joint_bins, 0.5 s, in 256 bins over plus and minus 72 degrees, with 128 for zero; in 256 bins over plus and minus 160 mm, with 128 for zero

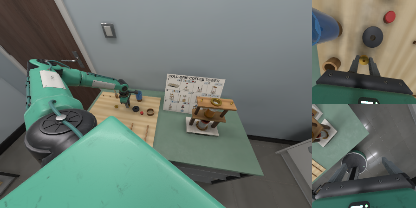R joints 109 64 -94 118 -77 97 -125, 487 -311 1148, 0 0 -100, 0 -100 0, 110. L joints 73 83 -110 94 84 -53 -46, 428 595 787, 1 0 -100, -86 -51 -1, 29. Torso joints 686. Base. Head 38 49. Camera 116 50 1474, 51 41 -76, 62 -78 0

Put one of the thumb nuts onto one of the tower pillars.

128 128 128 128 128 128 128 255 133 125 136 141 123 114 167 54 128 128 128 128 128 128
